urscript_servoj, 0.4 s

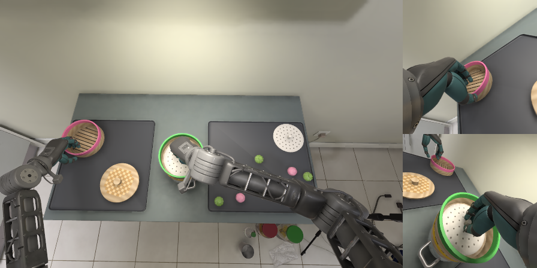R joints 30 23 -68 115 15 -70 37, 389 70 153, 2 4 -100, 77 64 4, 11, tips 15 31 124, 24 57 125, 6 57 125, -10 43 56. L joints -20 21 28 104 46 -52 -27, 423 499 86, 15 0 -99, -99 1 -15, 34, tips 15 -22 124, 21 -71 125, 4 -72 125, -13 -72 122. Torso joints 479. Base. Head 0 69. Camera 216 0 818, 36 0 -93, 0 -100 0
servoj([0.5182, 0.3946, -1.1925, 2.0058, 0.2568, -1.2201, 0.6415]) # right
rq_move(225) # right
set_thumb([0.015, 0.031, 0.124]) # right
set_index([0.024, 0.057, 0.125]) # right
set_middle([0.006, 0.057, 0.125]) # right
set_ring([-0.010, 0.043, 0.056]) # right
servoj([-0.3462, 0.3710, 0.4960, 1.8066, 0.8101, -0.9055, -0.4640]) # left
rq_move(164) # left
set_thumb([0.015, -0.022, 0.124]) # left
set_index([0.021, -0.071, 0.125]) # left
set_middle([0.004, -0.072, 0.125]) # left
set_ring([-0.013, -0.072, 0.122]) # left
set_torso([0.479])
set_base([0.000, 0.000, 0.0000])
set_head([0.0004, 1.2000])

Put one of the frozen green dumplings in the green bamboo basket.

servoj([0.5624, 0.3914, -1.1429, 2.0962, 0.3200, -1.3378, 0.6358]) # right
rq_move(107) # right
set_thumb([0.015, 0.011, 0.124]) # right
set_index([0.024, 0.082, 0.125]) # right
set_middle([0.006, 0.082, 0.125]) # right
set_ring([-0.010, 0.041, 0.064]) # right
set_index([0.021, -0.072, 0.125]) # left
set_ring([-0.012, -0.072, 0.122]) # left
